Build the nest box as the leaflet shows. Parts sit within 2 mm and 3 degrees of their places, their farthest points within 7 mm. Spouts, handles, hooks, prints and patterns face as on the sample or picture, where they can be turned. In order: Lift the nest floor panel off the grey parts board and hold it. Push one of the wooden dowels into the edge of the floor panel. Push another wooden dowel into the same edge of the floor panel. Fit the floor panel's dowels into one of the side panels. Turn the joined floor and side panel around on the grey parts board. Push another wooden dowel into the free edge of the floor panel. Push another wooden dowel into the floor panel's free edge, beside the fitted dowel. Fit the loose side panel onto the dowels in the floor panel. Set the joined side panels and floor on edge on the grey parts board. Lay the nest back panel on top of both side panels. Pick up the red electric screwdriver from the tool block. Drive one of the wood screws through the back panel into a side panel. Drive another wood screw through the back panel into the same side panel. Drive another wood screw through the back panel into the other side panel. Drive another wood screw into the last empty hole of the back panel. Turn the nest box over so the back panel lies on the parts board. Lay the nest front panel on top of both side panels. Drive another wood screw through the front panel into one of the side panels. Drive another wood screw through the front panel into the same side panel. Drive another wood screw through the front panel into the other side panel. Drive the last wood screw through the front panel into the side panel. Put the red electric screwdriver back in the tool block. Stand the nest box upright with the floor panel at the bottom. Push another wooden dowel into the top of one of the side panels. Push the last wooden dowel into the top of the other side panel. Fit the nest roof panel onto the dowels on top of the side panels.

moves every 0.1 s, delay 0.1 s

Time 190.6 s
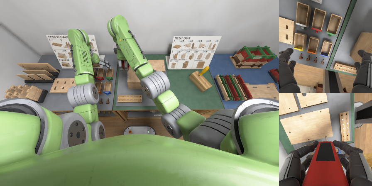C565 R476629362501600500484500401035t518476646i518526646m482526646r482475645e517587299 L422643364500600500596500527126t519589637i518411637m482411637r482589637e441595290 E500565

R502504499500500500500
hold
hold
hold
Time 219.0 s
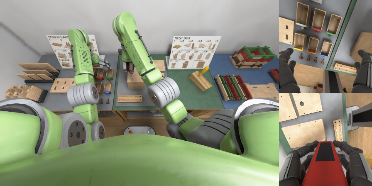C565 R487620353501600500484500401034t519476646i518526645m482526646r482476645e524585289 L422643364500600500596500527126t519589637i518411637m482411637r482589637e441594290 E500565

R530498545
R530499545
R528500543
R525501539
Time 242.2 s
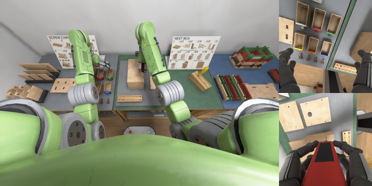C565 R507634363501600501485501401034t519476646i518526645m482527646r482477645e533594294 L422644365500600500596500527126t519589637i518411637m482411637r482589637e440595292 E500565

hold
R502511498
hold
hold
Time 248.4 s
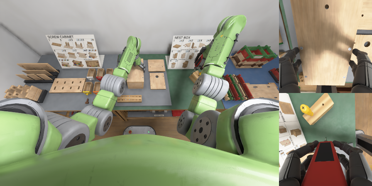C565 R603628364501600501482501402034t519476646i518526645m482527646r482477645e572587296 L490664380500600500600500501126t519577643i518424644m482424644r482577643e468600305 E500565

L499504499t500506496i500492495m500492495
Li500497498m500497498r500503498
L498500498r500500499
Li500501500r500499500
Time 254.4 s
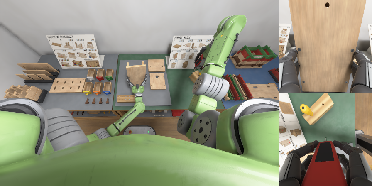C565 R604628364501600500482501402034t519476646i518526645m482527646r482477645e572587296 L493663360490500599599500510126t518576644i518426645m482426645r482576644e448640244 E500565

L500504499505500500500
L499505498504501500500t500451505m500571499
L499503498503501500500
L499502498
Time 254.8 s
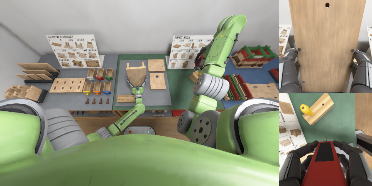C565 R604628364501600500482501402034t519476646i518526645m482527646r482477645e572587296 L494666360491495599600500509126t518576644i518426645m482426645r482576644e449641245 E500565

hold
L499499499
hold
hold
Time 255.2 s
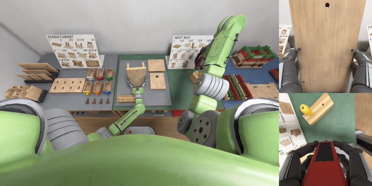C565 R604628364501600500482501402034t519476646i518526645m482527646r482477645e572587296 L494666360491494599600500509126t518576644i518426645m482425645r482575644e450642246 E500565

hold
hold
hold
hold
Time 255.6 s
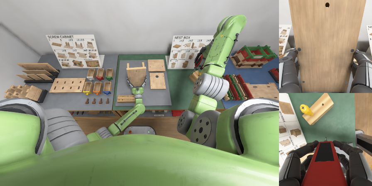C565 R604628364501600500482501402034t519476646i518526645m482527646r482477645e572587296 L494666360491494599600500509126t518576644i518426645m482425645r482575644e450642246 E500565

L499498499500500500500
hold
hold
hold
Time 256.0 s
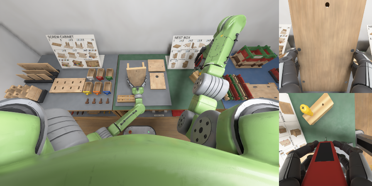C565 R604628365501600500482501402034t519476646i518526645m482527646r482477645e572587296 L494666360491495599600500509126t518576644i518426645m482426645r482575644e449641246 E500565

L499499499t500470506i500545506m500544506r500455506
Lt500495502i500507503m500507503r500492503
Lt500501500i500500501m500500501r500500501
Lt500501500i500499501m500499501r500501501
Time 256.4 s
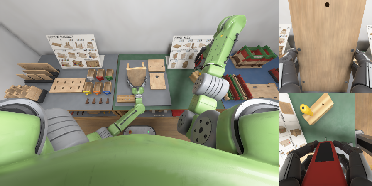C565 R604628365501600500482501402034t519476646i518526645m482527646r482477645e572587296 L494666360491495599600500509126t518578644i518424645m482424645r482577644e450641246 E500565

Lt500501501i500500501m500500501r500500501
Lt500502500i500501500m500501500r500500501
Lt500505497i500497497m500497497r500503498
Lt500509493i500491493m500491493r500508494
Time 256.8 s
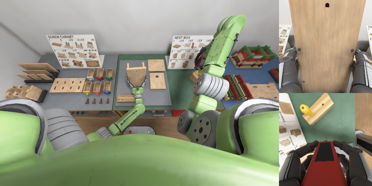C565 R604628365501600500482501402034t519476646i518526645m482527646r482477645e572587297 L494666360491495599600500509126t518581644i518421644m482421644r482581643e450642246 E500565

Lt500511491i500484488m500484488r500513489
Li500488491m500489492r500511492
Li500494496m500494496r500506496
Lr500501499
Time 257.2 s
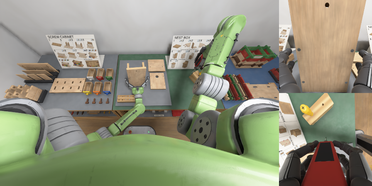C565 R604628365501600500482501402034t519476646i518526645m482527646r482477645e572587296 L494666361491495599600500509126t518592635i518409635m482408634r482592635e450642246 E500565

hold
Lm500501500
hold
L499500498501500500500
L499500497
L499499495m500499500
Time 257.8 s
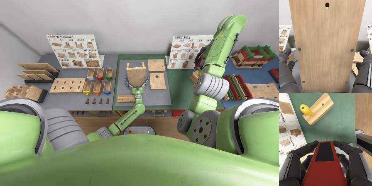C565 R604628365501600500482501402034t519476646i518526645m482527646r482477645e572587297 L494666360491494599600500509126t518592634i518408635m482409635r482592635e450642246 E500565

L500497491499500500500
L500495486497500499500
L500489484494499499500
L500479485489499499500
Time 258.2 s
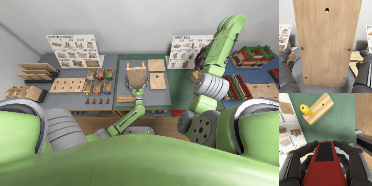C565 R604628365501600500482501402034t519476646i518526645m482527646r482477645e572587296 L494665356491497600600500509126t518592634i518408635m482408635r482592635e447641244 E500565

L500469489484500499500
L499458495480500498500
L499451500477500497500
L499451505475500497500
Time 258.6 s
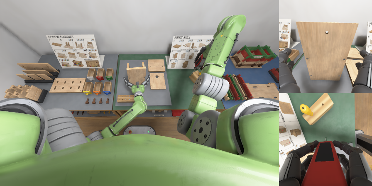C565 R604628365501600500482501402034t519476646i518526645m482527646r482477645e572587297 L494651353490523597599500510126t518592634i518408635m482408635r482592635e443636240 E500565

L499453510473500498500
L499456514472500498500
L499461518471501498500
L498469522471501498500
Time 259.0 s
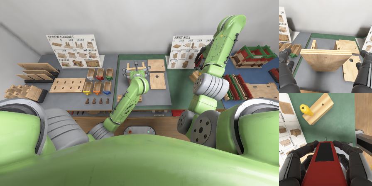C565 R604628365501600501482501402034t519476646i518526645m482527646r482477645e572587297 L494632358492560580599500511126t518592634i518408635m482408635r482592635e453627250 E500565

L497479525471500497500
L496490527471500497500
L495500528472500497500
L495512528472500497500
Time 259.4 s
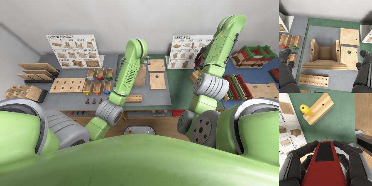C565 R603628365501600501482501402034t519476646i518526645m482527646r482477645e572587296 L493626369495588547600500510126t518592634i518408635m482408635r482592635e465610275 E500565

L496521525473500497500
L496528521476500497500
L497530514481500498500
L498527507488500499500
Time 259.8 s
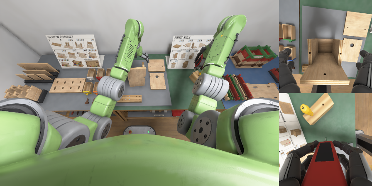C565 R603628364501600501482501402034t519476646i518526645m482527646r482477645e572587296 L492636378499599510599500510126t518592634i518408635m482408635r482592635e468594298 E500565

L498522503494500499500
L498514499
L499507498500500500500
hold
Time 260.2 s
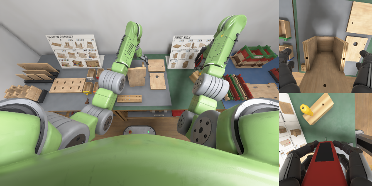C565 R603628364501600501482501402034t519476646i518526645m482527646r482477645e572587295 L492644380500600501600500510126t518592634i518408635m482408635r482592635e469593305 E500565

hold
hold
hold
hold
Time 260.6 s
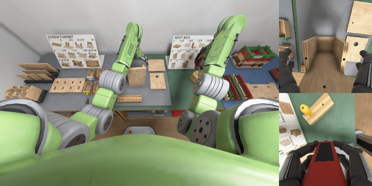C565 R603628364501600500482501402034t519476646i518526645m482527646r482477645e572587296 L492645380500600501599500510126t518592634i518408635m482408635r482592635e469593306 E500565

hold
L498502498t500496504i500504503m500504503r500496504
L498507498t500495504i500505503r500495504
L498512499499501499500t500495504i500505504m500505504
L498514499t500495503i500508504m500508504r500493504
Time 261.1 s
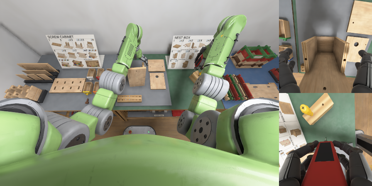C565 R603628364501600501482501402034t519476646i518526645m482527646r482477645e572587296 L492646380500600501599500510126t518589637i518410636m482410637r482589637e469594306 E500565

L498513499t500484507i500524510m500524510r500477509
L499510498500500500500t500497501i500504502m500505502r500496502
L499507498t500503499i500495498m500495498r500504498
L499505498t500508496i500489495m500489495r500510496
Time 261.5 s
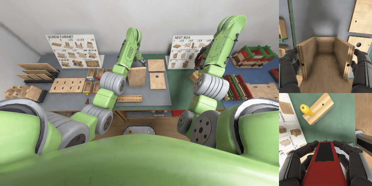C565 R604628364501600500482501402034t519476646i518526645m482527646r482477645e572586296 L492652380500600500600500509126t518578643i518423643m482424643r482578643e469597306 E500565

L499502498t500504498i500493497
Li500498499m500497499r500502499
hold
Lm500501500
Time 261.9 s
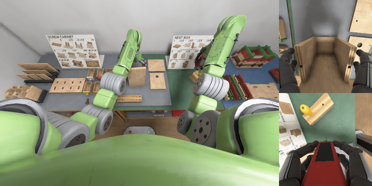C565 R603628364501600500482501402034t519476646i518526645m482527646r482477645e572587296 L492653380500600500600500509126t518586639i518414639m482413639r482586639e469597306 E500565

hold
Lm500501500
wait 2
Lt500496503i500505503m500503503r500495503
hold
Lt500496503i500505503m500504503
Lt500496503i500504503m500507504r500496503
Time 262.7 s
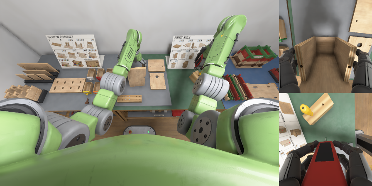C565 R603628364501600500482501402034t519476646i518526645m482527646r482477645e572587296 L492653380500600500600500509126t518583642i518417641m482416641r482582641e469597306 E500565

Li500504502m500507503r500497502
Lt500497502i500504502m500506503r500496502
Lt500496502i500502501m500501500r500499500
Lt500493502i500510504m500511504r500488505
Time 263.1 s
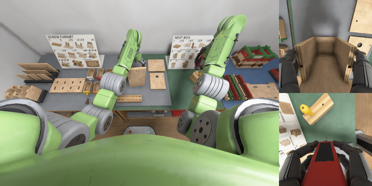C565 R604628364501600500482501402034t519476646i518526645m482527646r482477645e572586296 L492653380500600500600500509126t518580644i518421643m482421644r482580643e469597306 E500565

Lt500475507i500538509m500539509r500460509
Lt500458506i500566504m500567503r500434504
Lt500453505i500573500m500574499r500426500
Lr500428499
hold
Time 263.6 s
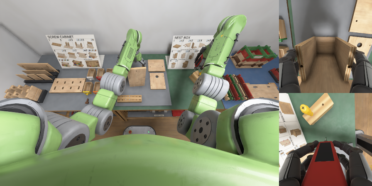C565 R604628364501600500482501402034t519476646i518526645m482527646r482477645e572587296 L492653380500600500600500509126t518575645i518426645m482426645r482575644e469597306 E500565

hold
Lt500454504
hold
hold
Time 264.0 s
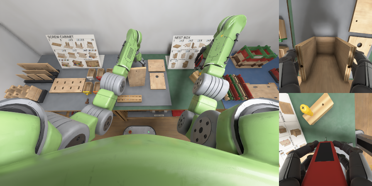C565 R604628364501600500482501402034t519476646i518526645m482527646r482477645e572587296 L492653380500600500600500509126t518575645i518426645m482426645r482575645e469597306 E500565

L499498498
L499496498
L499492499
L499487499502500500500
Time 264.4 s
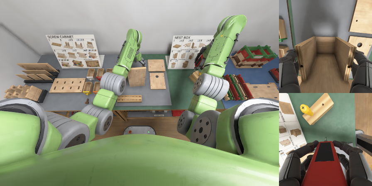C565 R604628364501600500482501402034t519476646i518526645m482527646r482477645e572586296 L492653380500600500600500509126t518575645i518426645m482426645r482575645e469597306 E500565

L499481498506500500500
L499479496509500500500
L499477495512501501500
L498479495515501501500
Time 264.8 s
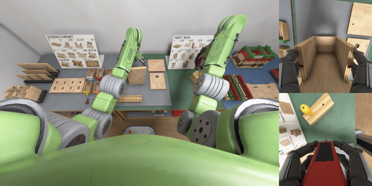C565 R603628364501600500482500402034t519476646i518526645m482527646r482477645e572586295 L492648379500600508600499509126t518575644i518426645m482426645r482575645e468599301 E500565

L499485495518500501500
L499490494518500501500
L499493495518501501500
L499496495519501502500
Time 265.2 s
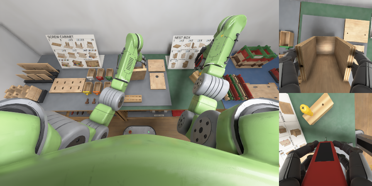C565 R604628364501600500482500402034t519476646i518526645m482527646r482477645e572586296 L492642379498594534600499508126t518575644i518426645m482426645r482575645e467608289 E500565

L499499495519500502500
L499501495519501501500
L499504495519501501500
L499509495519501501500
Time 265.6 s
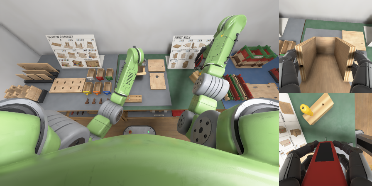C565 R604628364501600500482500402034t519476646i518526645m482527646r482477645e572586296 L492642379496580560600500507126t518575645i518426645m482426645r482575645e464619275 E500565

L498510495518500501500
L499510496515500501500
L499507497511501501500
L500504497507501501500
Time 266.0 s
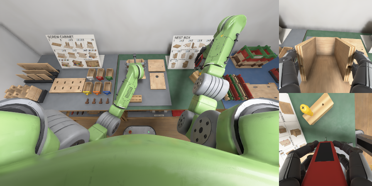C565 R604628364501600500482500402034t519476646i518526645m482527646r482477645e572586296 L492647378495563578600500506126t518575645i518426645m482426645r482575644e459628263 E500565

hold
L499498498502500500500
hold
Lt500453505i500569500r500430500
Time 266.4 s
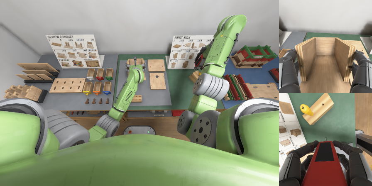C565 R604628364501600500482501402034t519476646i518526645m482527646r482477645e572586296 L492649378495558581600500505126t518575644i518426645m482426645r482575644e458629261 E500565

hold
L499497497502500500500
hold
L499497498
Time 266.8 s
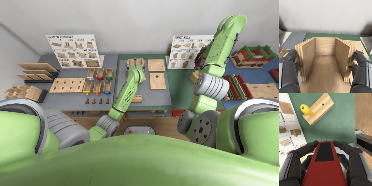C565 R604628364501600500482501402034t519476646i518526645m482527646r482477645e572586296 L492649378495558581600500506126t518575645i518426645m482426645r482575645e458629260 E500565

hold
hold
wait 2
L498498498502500500500
L498501498
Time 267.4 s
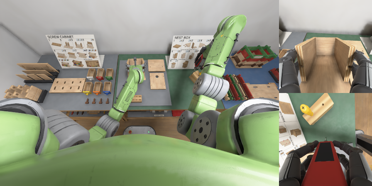C565 R604628364501600500482501402034t519476646i518526645m482527646r482477645e572586296 L492649378495558581600500505126t518575645i518426645m482426645r482575645e458629260 E500565

L498504497503500500500
L499505496504500500500
L500506492506500500500
L500508487508500500500
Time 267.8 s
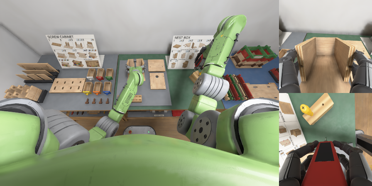C565 R604628364501600500482501402034t519476646i518526645m482527646r482477645e572586296 L492652377495555583600500506126t518575645i518426645m482426645r482575645e457631259 E500565

L499509483512500501500
L499510480514499501500
L500512479515500501500t500452505i500568500
L500513480515500501500
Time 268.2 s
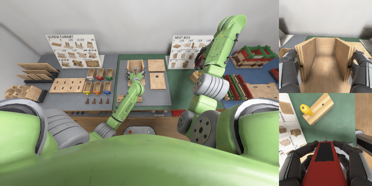C565 R604628364501600500482501402034t519476646i518526645m482527646r482477645e572586296 L492657371494541591600500507126t518575645i518426645m482426645r482575645e453635251 E500565

L500515481515500501500
L500516482515500501500
L500516484515500501500
L500516485514500500500
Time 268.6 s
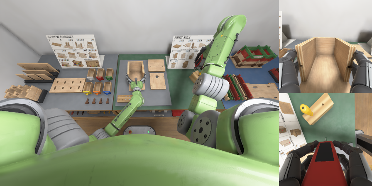C565 R604628364501600500482500402034t519476646i518526645m482527646r482477645e572587296 L492663363494521598600501506126t518575645i518426645m482426645r482575645e448639244 E500565

L499513488512500500500
L499510491510500500500
L499507493507501501500
L500504495505501500500
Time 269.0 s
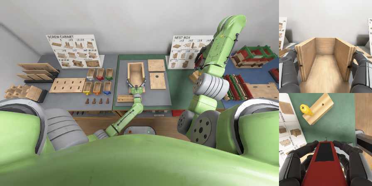C565 R604628364501600500482501402034t519476646i518526645m482527646r482477645e572587296 L493669359494506600600500506126t518575645i518426645m482426645r482575645e447642243 E500565

L499503496505500500500
L499502496504500500500
L499502496504500500500
L499502497504500500500
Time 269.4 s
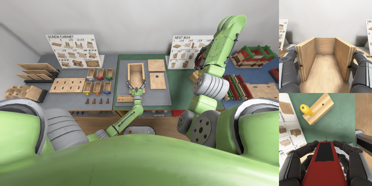C565 R604628364501600500482501402034t519476646i518526645m482527646r482477645e572587296 L493671358494501600600501506126t518575645i518426645m482426645r482575645e447642243 E500565

L499501497
L499500498502500500500
hold
hold
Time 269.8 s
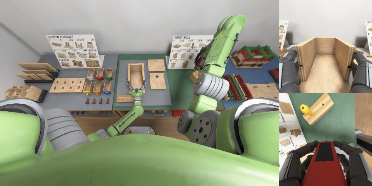C565 R604628364501600500482501402034t519476646i518526645m482527646r482477645e572587296 L493672357494498600600501506126t518575645i518426645m482426645r482575645e447643243 E500565

hold
hold
hold
L499499498500500500500t500475506i500534507m500537507r500465507
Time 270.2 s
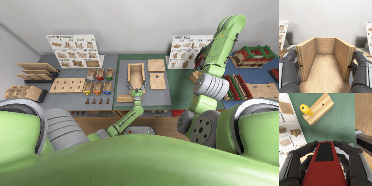C565 R604628364501600500482501402034t519476646i518526645m482527646r482477645e572587296 L493672357494498600600501506126t518575645i518426645m482426645r482575645e447643244 E500565

Lt500499500i500500501m500500501r500500501
Lt500501500i500499500m500499500r500501500
Lt500501500i500500501m500500501r500501501
L499499499t500501501i500501501m500501501r500500501
